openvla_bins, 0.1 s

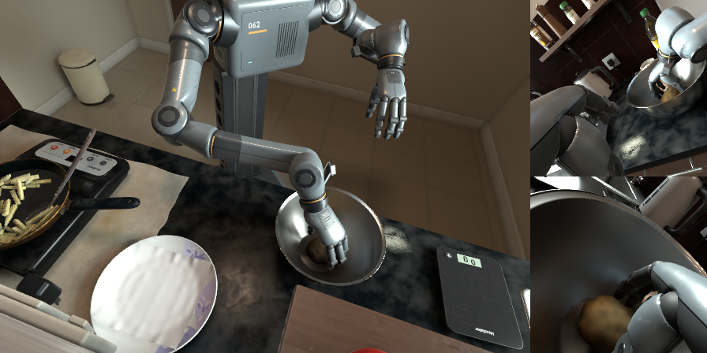R 151 174 738, -7 63 77, 59 65 -48, 76, tips 16 0 124, 28 93 125, 6 93 124, -17 93 121. L 297 -144 769, -8 80 59, 0 -59 81, 96, tips 17 13 122, 29 -106 123, 6 -107 125, -18 -107 121. Camera 1577, 7 -62 -78

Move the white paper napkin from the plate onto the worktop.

128 118 117 128 128 128 203 128 128 128 128 128 128 128 128 128 128 128 128 128 128 128 128 128 128 255 128 128 128 128 128 128 128 128 128 128 128 128
